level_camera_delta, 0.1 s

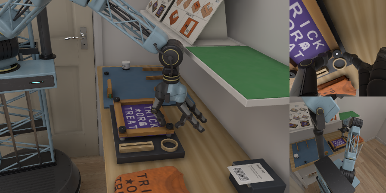R 122 528 842, 7 100 2, 95 -6 -30, 34, tips 0 -30 176, 30 123 158, 0 27 178, -30 120 161. Base. Camera 621, 2 45 89, 100 -4 0

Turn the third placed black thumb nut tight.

R500502500504547501501t500500500i500502499m500501500r500505495 B500500500
